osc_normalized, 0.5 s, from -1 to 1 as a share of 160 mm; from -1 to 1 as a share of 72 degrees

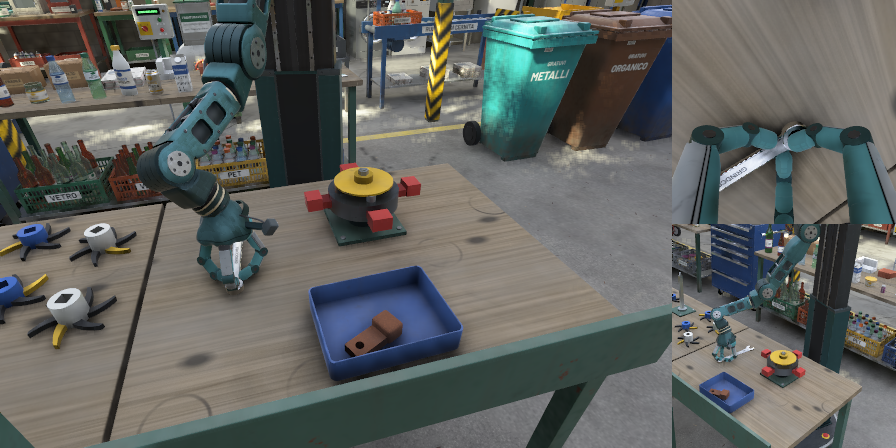R 483 -46 1, 22 6 -97, 69 -71 11, 15, tips 0 -17 134, 12 7 132, -14 8 135. Base. Camera 977 187 478, -82 -7 -57, -7 100 -3

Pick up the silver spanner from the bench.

[0.059, 0.114, 0.284, -0.020, 0.051, -0.003, 1.00, 0.000, -0.025, 0.018, 0.034, 0.013, 0.029, -0.034, 0.017, 0.032, 0.000, 0.000, 0.000]
